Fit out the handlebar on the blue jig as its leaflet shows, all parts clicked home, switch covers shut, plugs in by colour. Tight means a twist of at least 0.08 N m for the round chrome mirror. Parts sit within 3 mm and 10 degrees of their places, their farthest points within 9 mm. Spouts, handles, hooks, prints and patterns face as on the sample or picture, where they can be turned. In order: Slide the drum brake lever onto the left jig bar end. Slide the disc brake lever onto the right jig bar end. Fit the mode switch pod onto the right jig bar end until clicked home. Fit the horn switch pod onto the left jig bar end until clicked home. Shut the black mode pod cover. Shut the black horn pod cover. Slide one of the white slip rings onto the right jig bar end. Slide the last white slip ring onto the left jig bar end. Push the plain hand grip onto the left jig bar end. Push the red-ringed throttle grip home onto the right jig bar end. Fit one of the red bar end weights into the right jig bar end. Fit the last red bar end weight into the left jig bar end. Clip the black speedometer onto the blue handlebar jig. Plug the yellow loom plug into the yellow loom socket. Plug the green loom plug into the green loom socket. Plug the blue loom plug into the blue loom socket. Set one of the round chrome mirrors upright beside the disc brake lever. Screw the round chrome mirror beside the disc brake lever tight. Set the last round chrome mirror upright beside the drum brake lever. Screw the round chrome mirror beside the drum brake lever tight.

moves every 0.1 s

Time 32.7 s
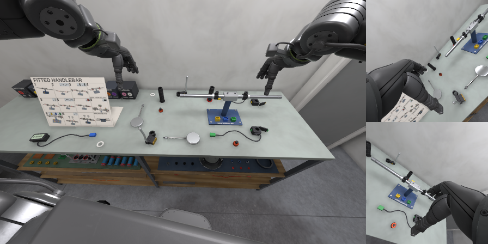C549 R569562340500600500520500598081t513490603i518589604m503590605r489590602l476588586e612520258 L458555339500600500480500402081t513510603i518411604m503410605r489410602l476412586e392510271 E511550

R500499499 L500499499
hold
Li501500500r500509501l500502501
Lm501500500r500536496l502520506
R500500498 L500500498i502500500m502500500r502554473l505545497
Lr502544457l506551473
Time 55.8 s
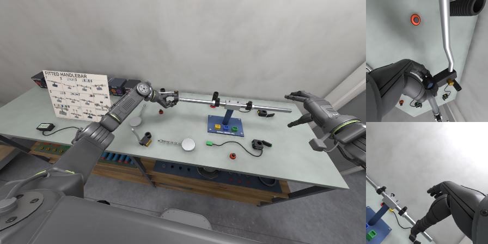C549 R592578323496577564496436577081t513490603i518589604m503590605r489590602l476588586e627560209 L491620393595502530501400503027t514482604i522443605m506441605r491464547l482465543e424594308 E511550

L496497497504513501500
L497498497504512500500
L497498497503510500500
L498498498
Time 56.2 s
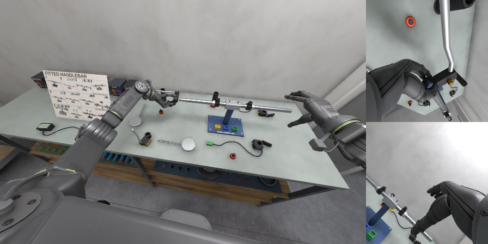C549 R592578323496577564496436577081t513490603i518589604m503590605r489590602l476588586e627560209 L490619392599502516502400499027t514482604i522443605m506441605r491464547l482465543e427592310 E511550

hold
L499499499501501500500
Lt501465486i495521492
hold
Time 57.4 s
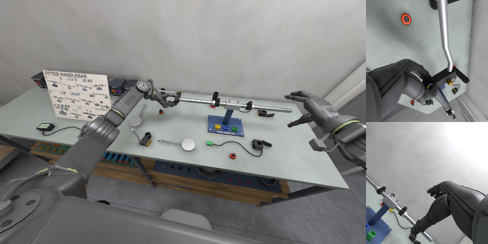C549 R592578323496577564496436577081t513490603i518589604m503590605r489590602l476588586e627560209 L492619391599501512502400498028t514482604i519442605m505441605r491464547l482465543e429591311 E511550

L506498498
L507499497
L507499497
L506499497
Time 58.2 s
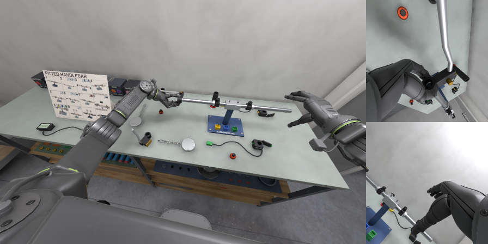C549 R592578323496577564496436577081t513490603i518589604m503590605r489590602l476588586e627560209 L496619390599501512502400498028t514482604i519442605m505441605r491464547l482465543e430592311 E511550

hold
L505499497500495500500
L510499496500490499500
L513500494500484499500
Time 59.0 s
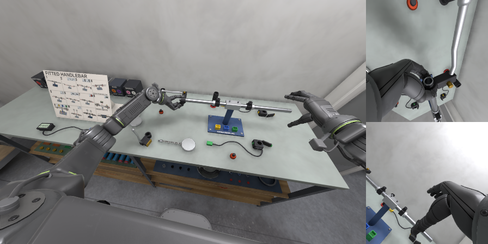C549 R592577324496577564496436577081t513490603i518589604m503590605r489590602l476588586e627560209 L502619389593500537501400498028t513483604i519442605m505442605r491464547l482465543e425597306 E511550

L539499491500494500500
L544499491
L547499491
L547499491
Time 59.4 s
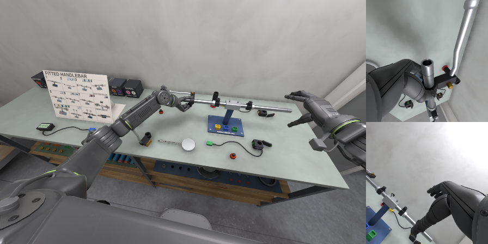C549 R592578324496577564496436577081t513490603i518589604m503590605r489590602l476588586e627560209 L515619387591500542501400498028t513483604i519442605m505442605r491464547l482465543e431598307 E511550

L546499491
L545499492
L544499492e531498506
L538499493e527497505
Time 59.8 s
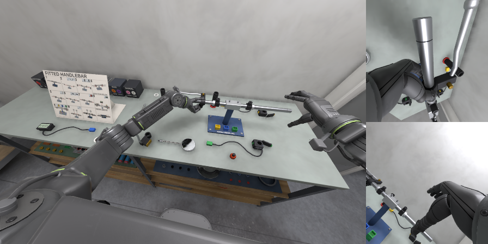C549 R592577323496577564496436577081t513490603i518589604m503590605r489590602l476588586e627560209 L531619384591500542501400498028t513483604i519442605m505442605r491464547l482465543e441598309 E511550

L529499494e522497504
L517499496
hold
hold
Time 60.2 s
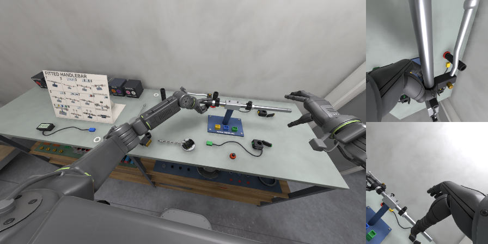C549 R592578323496577564496436577081t513490603i518589604m503590605r489590602l476588586e627560209 L538619382591500542501400498028t513483604i519442605m505442605r491464547l482465543e446598310 E511550

hold
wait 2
L500499499
L501499499499500500500
L503499498
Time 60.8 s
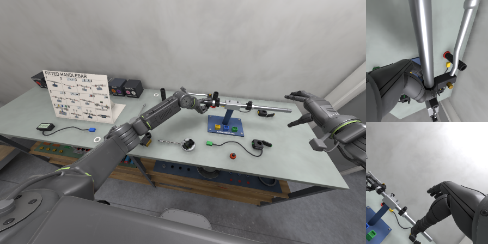C549 R592578323496577564496436577081t513490603i518589604m503590605r489590602l476588586e627560209 L538619382591501542501400499028t513483604i519442605m505442605r491464547l482465543e446598310 E511550

L504499498
L504499498
L505499498
L506499498
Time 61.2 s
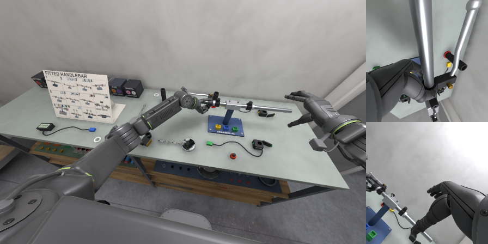C549 R592577323496577564496436577081t513490603i518589604m503590605r489590602l476588586e627560209 L539619382591501542501400499028t513483605i519442605m505442605r491464547l482465543e448598310 E511550

L507499498
L508499498
L509499497
L501499499
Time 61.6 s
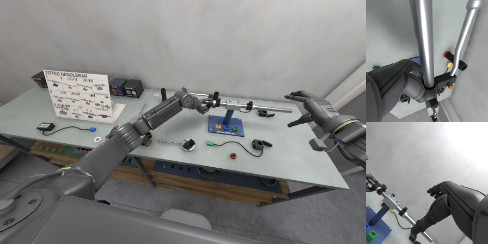C549 R593577324497577564496436577081t513490603i518589604m503590605r489590602l476588586e628560209 L540619382591501542501400499028t514483605i519442605m506442604r491464547l482465543e449598310 E511550

Lt500464485i499519493m499516494
hold
hold
hold
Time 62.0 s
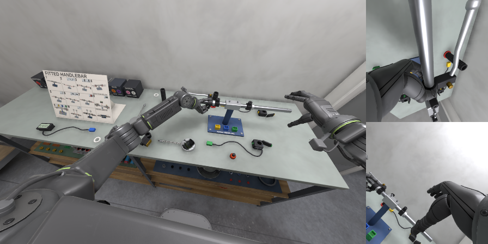C549 R592577324496577564496436577081t513490603i518589604m503590605r489590602l476588586e627560209 L539619382591501542501400499028t513483604i521443605m505442604r491464547l482465543e447598310 E511550

hold
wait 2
Ri501500500r500491501l500498501
Rm501500500r500464495l502480506
Ri502500500m502500500r502446473l505455497
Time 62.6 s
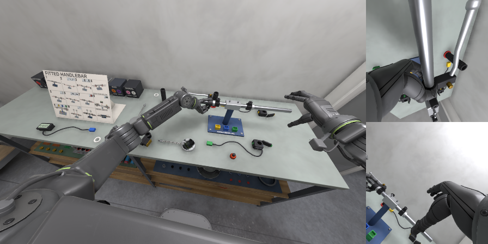C549 R592577323496577564496436577081t513490603i518589604m504590605r489576603l477582589e627560209 L539619382591501542501400499028t513483604i521443605m505442604r491464547l482465543e448598310 E511550

Rr502457456l506449473
Rl503468461
Rl502490471
Rl500500486
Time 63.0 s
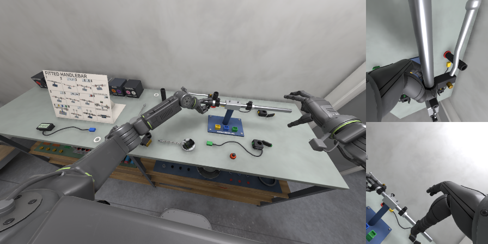C549 R592577323496577564496436577081t513489603i520589604m505590605r491533560l482532555e627560209 L539619382591501542501400499028t513483604i521443605m505442604r491464547l482465543e448598310 E511550

Rr500501496
R500498499l500501498
R500496499l500500499e500495501 Le504497500
R500491499e500491501 L502500498e504494499
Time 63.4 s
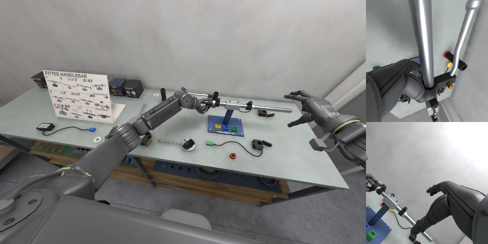C549 R592577324496577564496436577081t513489603i520589604m505590605r491534556l482533551e627560209 L539619382591501542501400499028t513483604i521443605m505442604r491464547l482465543e448598310 E511550

R500487499e500486501 Le505490498
R500483498e500482501 Le507488497
R500480498e500479501 Le508486496
R500477498e500476501 Le509484496
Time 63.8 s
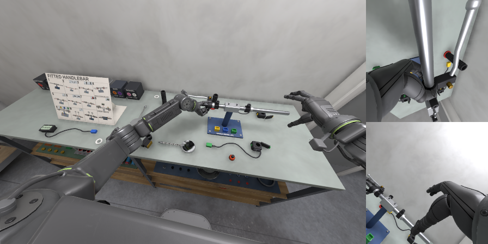C549 R592577323496577564496436577081t513489603i520589604m505590605r491534556l482532550e627560209 L539625382591501542501400499028t513483604i521443605m505442604r491464547l482465543e449599309 E511550

R500475499e500474502 Le510482496
R500474499e500473502 Le510480496
R500474499e500473502 Le511480496
R500475498e500474501 Le512481496
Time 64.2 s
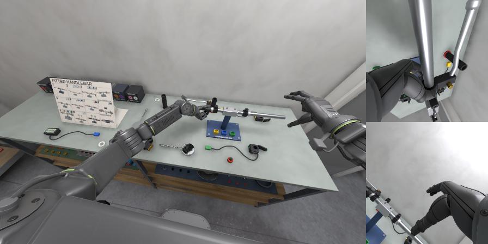C549 R592578324496577564496436577081t513489603i520589604m505590605r491534556l482532550e627560209 L539633382591501542501400499028t513483604i521443605m505442604r491464547l482465543e451602307 E511550

R500477498e500477501 Le512482496
R500480498e500480501 Le511484497
R500483499e500483502 L502499498e510487498
R500487499e500487502 Le508490499
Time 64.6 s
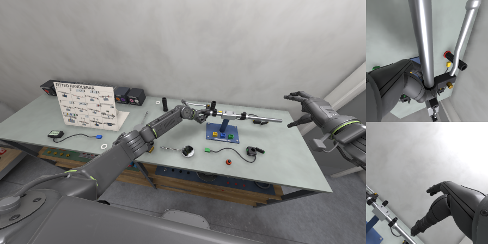C549 R592578323496577564496436577081t513489603i520589604m505590605r491534556l482532550e627560209 L539640382591501542501400499028t513483604i521443605m505442604r491464547l482465543e453603306 E511550

hold
hold
Li496520493m500516495
hold
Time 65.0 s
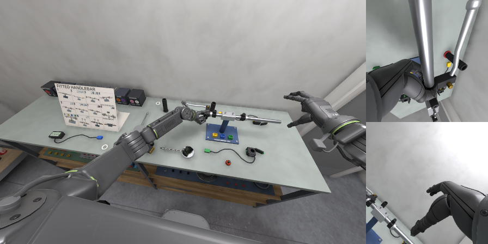C549 R592578323496577564496436577081t513489603i520589604m505590605r491534556l482532550e627560209 L539642382591501542501400499028t513483604i520443605m505442604r491464547l482465543e454604306 E511550

hold
R501500503498502506500t500504501i500493501m500496500
R502501507497504511500t500509501i500488501m500490500
R502502512495506517500t500511501i500486501m500488500
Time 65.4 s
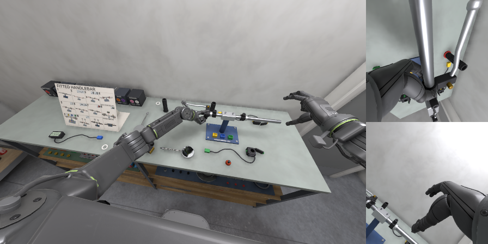C549 R593578325492578563503437578073t513496604i520579606m505583605r491534556l482532550e628559210 L539642382591501542501400499028t513483604i519442605m505442605r491464547l482465543e454604306 E511550

R502503514494507520500t500513500i500489500m500488500
R503503516493508522500t500512500i500490500m500488500
R503504516493508522500t500506500i500496500m500495500
R502503516494508522500t500506500i500497500m500495500
